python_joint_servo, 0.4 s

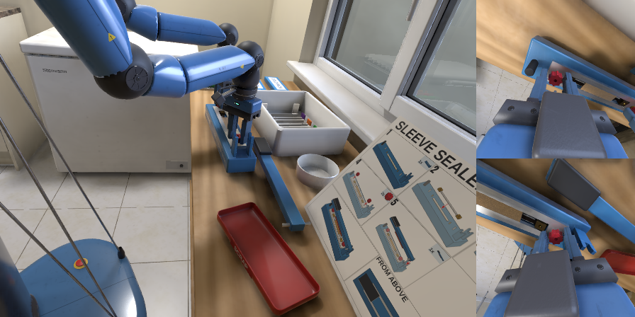R joints -12 20 75 0 -96 -8, 549 -119 865, 0 0 -100, 33 -94 0, 33. L joints -11 36 49 0 -85 7, 629 112 866, 0 0 -100, -6 -100 0, 33. Torso joints 759. Base. Camera 114 -689 1255, 52 66 -54, 83 -55 11
right.servo_j([-0.205, 0.350, 1.317, -0.002, -1.668, -0.131])
right.gripper.move(0.033)
left.servo_j([-0.185, 0.633, 0.855, 0.003, -1.486, 0.130])
left.gripper.move(0.033)
torso.move(0.759)
base.move(0.000, 0.000, 0.000)

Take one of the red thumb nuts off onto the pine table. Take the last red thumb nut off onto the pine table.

right.servo_j([-0.205, 0.349, 1.316, 0.000, -1.669, 0.767])
left.servo_j([-0.184, 0.638, 0.843, 0.003, -1.483, -0.769])
